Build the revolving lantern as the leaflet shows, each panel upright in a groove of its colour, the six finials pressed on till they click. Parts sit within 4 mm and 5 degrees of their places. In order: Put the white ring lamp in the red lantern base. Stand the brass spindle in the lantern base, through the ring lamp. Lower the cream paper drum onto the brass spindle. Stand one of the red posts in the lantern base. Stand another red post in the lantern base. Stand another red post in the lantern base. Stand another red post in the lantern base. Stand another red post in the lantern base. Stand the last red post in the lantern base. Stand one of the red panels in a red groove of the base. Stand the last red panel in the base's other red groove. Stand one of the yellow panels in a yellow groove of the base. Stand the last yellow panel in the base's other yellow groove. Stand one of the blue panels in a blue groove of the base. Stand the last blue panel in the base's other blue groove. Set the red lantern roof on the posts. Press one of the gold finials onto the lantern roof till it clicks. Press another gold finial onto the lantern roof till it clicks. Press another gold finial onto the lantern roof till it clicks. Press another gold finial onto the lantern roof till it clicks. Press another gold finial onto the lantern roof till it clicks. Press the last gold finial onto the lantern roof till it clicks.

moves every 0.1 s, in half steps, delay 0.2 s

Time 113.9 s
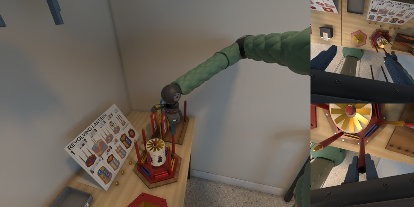C529 R513629391500600500486500599014e620538446 L434494339500600500540500591110e437458213

R502516496
R502502496
hold
hold
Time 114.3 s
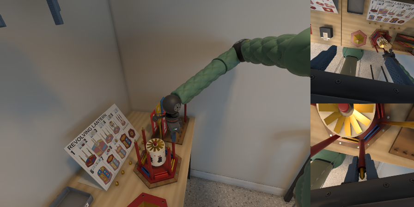C529 R513637391500600500486500599014e619540446 L434494339500600500540500591110e437458213

R500498498
hold
hold
hold
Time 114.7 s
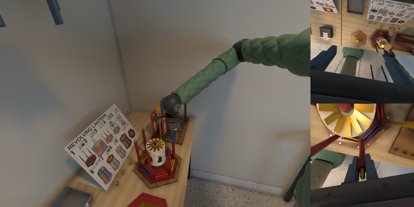C529 R513637391500600500486500599014e618540446 L434494339500600500540500592110e437458213

R502498496500500500516
hold
hold
R500496498
R500492498
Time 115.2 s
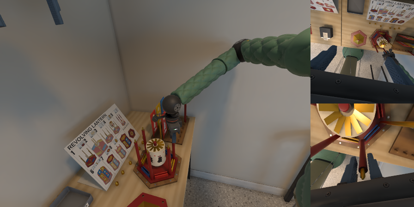C529 R513637391500600500486500599030e618540446 L434494339500600500540500591110e437458213

R502474498
R502448496
R502424496
R500412496
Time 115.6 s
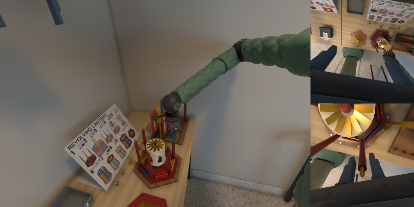C529 R513634391500600500486500599030e619540446 L434494339500600500540500591110e437458213

R504430506
R511460521
R522484549
R530492576
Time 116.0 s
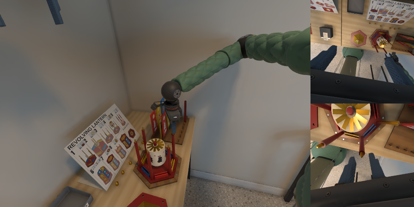C529 R514619393500600500486500599030e624535446 L434494339500600500540500591110e437458213

R539496596
R543498600
R545496602
R543496604
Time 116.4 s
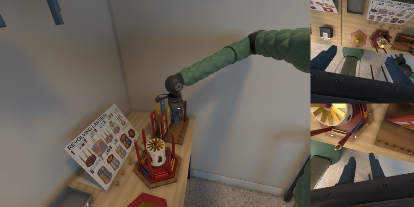C529 R519619408500600500486500599030e635531444 L434494339500600500540500591110e437458213

R541498602
R541500604
R541500602
R545500606
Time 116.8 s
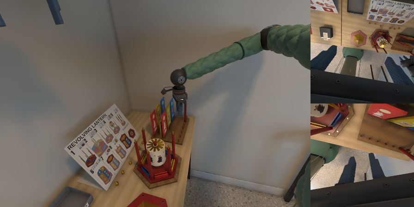C529 R529619433500600500486500599030e650526440 L434494339500600500540500592110e437458212

R545502604
R543504602
R543506602
R541508600
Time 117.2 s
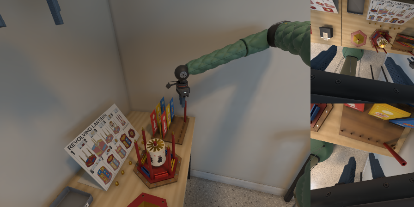C529 R538620455500600500486500599030e657523437 L434494339500600500540500591110e437458212

R539514594
R532522580
R522536549
R511552523
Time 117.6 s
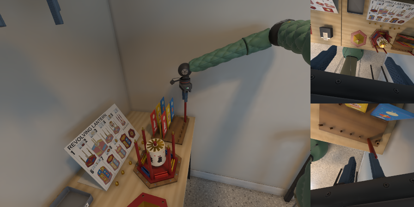C529 R545623473500600500486500599030e658522436 L434494339500600500540500591110e437458212

R504556504
R502552498
R502534496
hold
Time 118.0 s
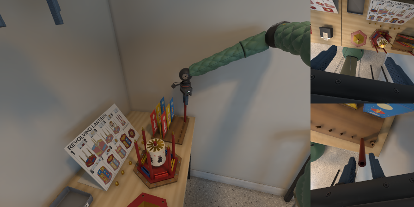C529 R547635478501600500486500599030e655525438 L434494339500600500540500591110e437458212

hold
hold
hold
hold
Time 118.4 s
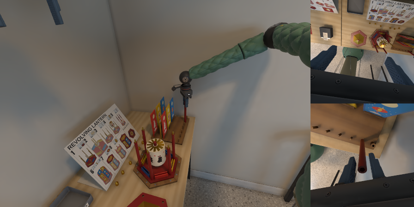C529 R547637478500600500486500599030e654525438 L434494339500600500540500591110e437458212

R500496498
hold
hold
hold
R502496498500500500470
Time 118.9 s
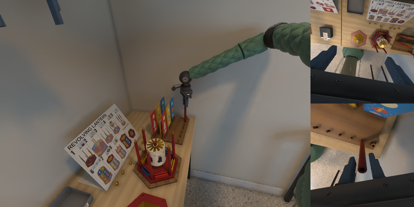C529 R546637478500600500486500599030e654525438 L434494339500600500540500591110e437458212

hold
hold
hold
hold
hold
